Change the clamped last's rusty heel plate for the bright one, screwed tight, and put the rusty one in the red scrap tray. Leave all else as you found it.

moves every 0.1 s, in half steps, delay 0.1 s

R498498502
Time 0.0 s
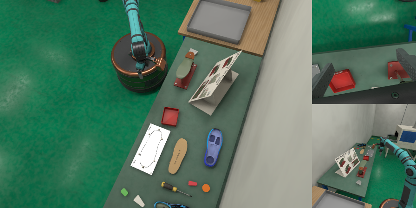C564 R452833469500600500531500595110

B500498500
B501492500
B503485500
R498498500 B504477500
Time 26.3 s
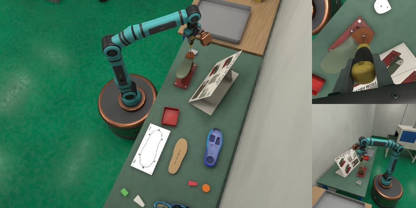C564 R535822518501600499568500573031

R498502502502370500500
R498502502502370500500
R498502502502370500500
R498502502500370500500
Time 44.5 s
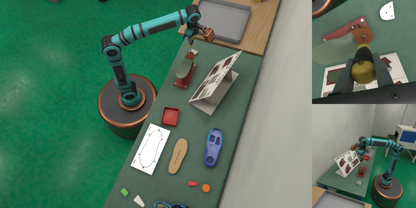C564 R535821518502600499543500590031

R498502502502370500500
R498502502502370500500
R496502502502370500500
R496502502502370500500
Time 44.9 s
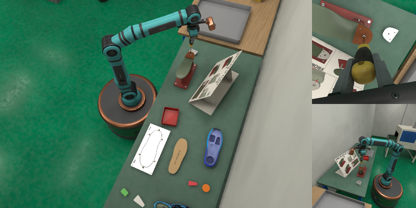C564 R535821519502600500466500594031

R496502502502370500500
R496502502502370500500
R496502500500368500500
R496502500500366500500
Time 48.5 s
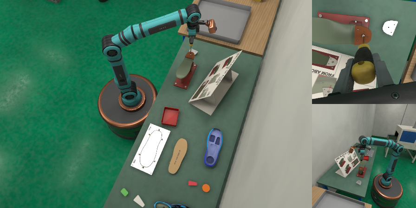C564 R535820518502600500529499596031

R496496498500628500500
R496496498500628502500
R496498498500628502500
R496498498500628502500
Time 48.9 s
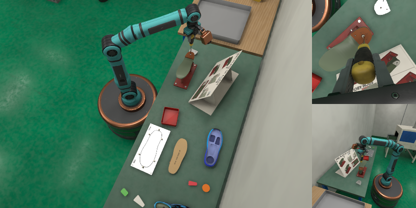C564 R535820518501600499589499546031

R494498499498628502500
R494496501498624502500
R494496501500610500500
R496498500500588500500
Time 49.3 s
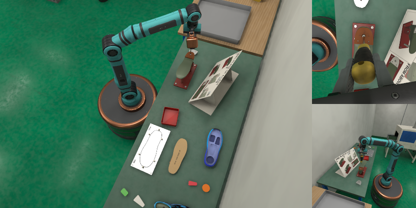C564 R534820518500600498596500472031

R496506498500552500500
R498514498500518500500
R498512498500476500500
R498504498500442500500
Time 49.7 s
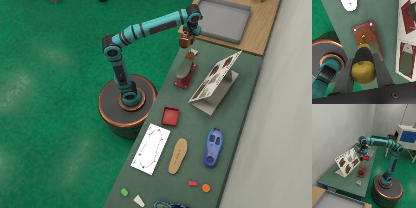C564 R534821518500600499589500455031

R500502498500408500500
R502502498500388500500
R500502500500374500500
R500502500500370498500
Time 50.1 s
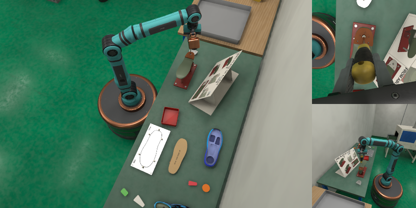C564 R535821518500600499599500516031

R500502500500370498500
R500502500500370498500
R500502500500370498500
R500502502500370498500
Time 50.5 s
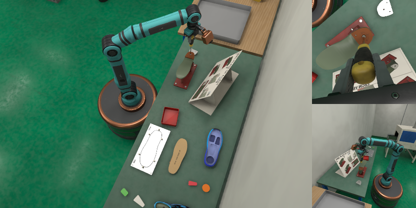C564 R535821518501600499557500582031

R498502502502370498500
R498502502502370498500
R498502502502370500500
R498502502502370500500
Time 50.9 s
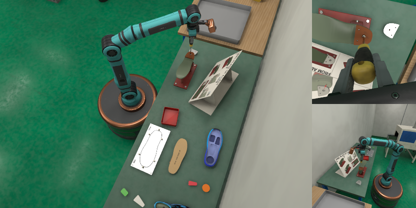C564 R535821519502600500481500598031

R498502502502370500500
R496502502502370500500
R496502502502370500500
R496502500502368500500
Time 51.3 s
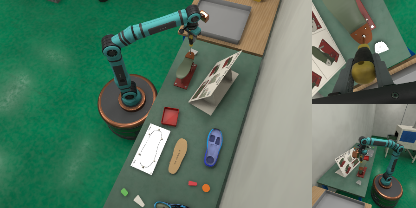C564 R535821519501600501416501555031

R496502500502366500500
R496502500502364500500
R496502500500364500500
R496502500500364500500
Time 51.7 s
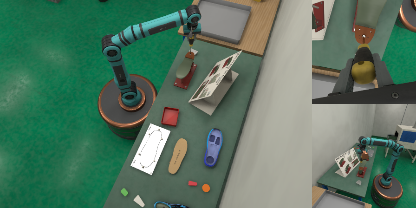C564 R534821519500600502403501475031

R496502498500364500500
R496502498500374500500
R496502498500392500500
R496502498500420500500
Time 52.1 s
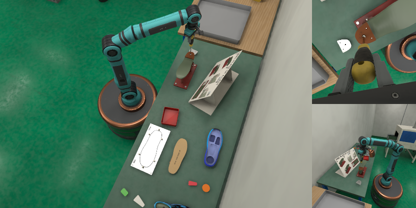C564 R534821519499600501448501415031

R498502498500454500500
hold
R498502500
hold
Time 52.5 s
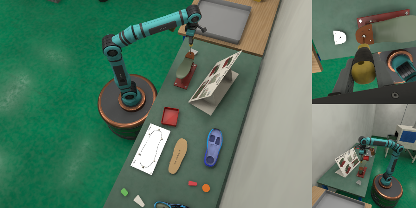C564 R534821519499600501466501406031

hold
R498492500
R498486500500504500500
R498484500500526500500
R496488500500556500500
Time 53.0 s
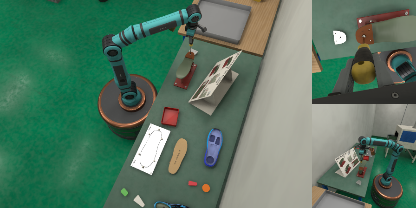C564 R534820519499600501464500407031

R498494500500590500500
R500496500502614500500
R500496500502628500500
R500496498502634500500
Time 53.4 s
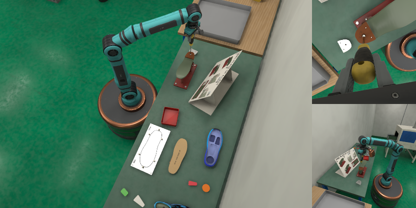C564 R534819519499600501420500440031

R500498498500634500500
R500498498500634500500
R500498498500634498500
R500496498500632498500
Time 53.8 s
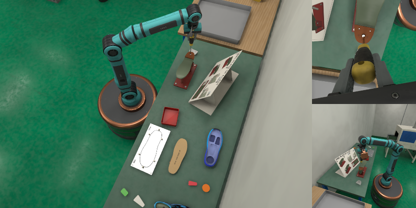C564 R535820519500600502402499519031

R498496496500630498500
R498496496500632500500
R498498496500632500500
R498498496500632500500
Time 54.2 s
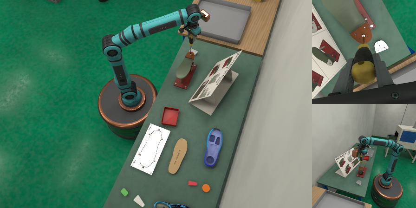C564 R535819519501600502447499585031

R498498496500630500500
R498496496500628500500
R496496496498628500500
R496496498498628500500
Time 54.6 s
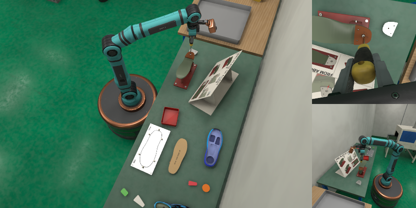C564 R535819518502600501525499597031

R496498498498628500500
R496498498500628500500
R496498498500628500500
R494496499500630500500
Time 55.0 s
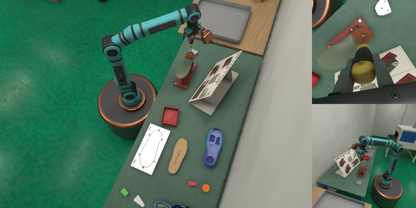C564 R535820518502600499587499549031

R494496499500630502500
R494496501500620502500
R496498500500604502500
R496502500500576500500
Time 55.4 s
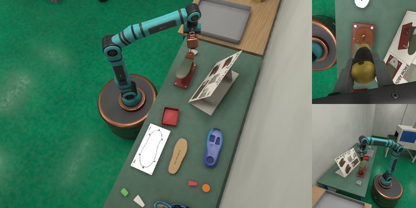C564 R534819518500600499597500474031

R496510498500542500500
R498512498500504500500
R498508498500466500500
R500504498500432500500
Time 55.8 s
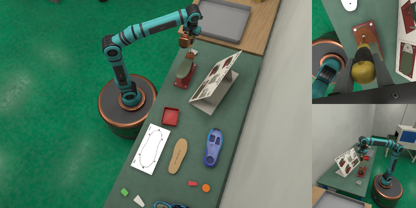C564 R534821518499600499589500454031

R500502498500402500500
R500502498500382500500
R500502500500372498500
R500502500500370498500
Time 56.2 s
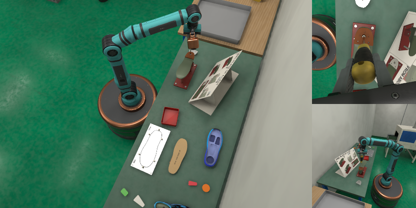C564 R534821518500600499599500512031

R500502500500370498500
R500502500500370498500
R500502500500370498500
R500502502502370498500
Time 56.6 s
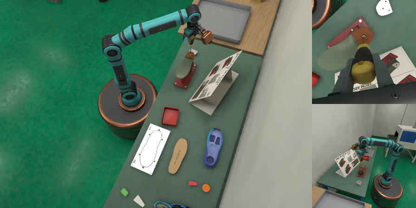C564 R535821518501600499561500580031

R500502502502370500500
R500502502502370500500
R498502502502370498500
R496502502502370498500
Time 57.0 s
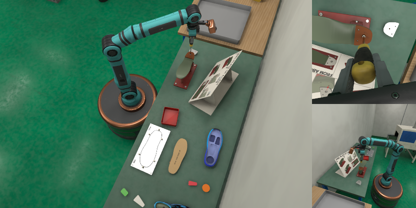C564 R535821519501600500485500599031

R496502502502370498500
R496502502502370500500
R496502502502368500500
R496502500502366500500
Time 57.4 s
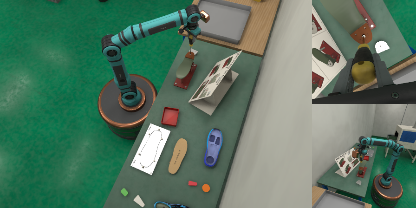C564 R535821519501600501419500558031

R496502500502366500500
R496502500500366500500
R496502500500364500500
R496502498500364500500
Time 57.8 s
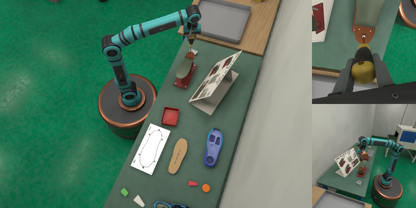C564 R534821519500600502402501480031

R496502498500364500500
R496502498500378500500
R496502498500398500500
R498502498500432500500
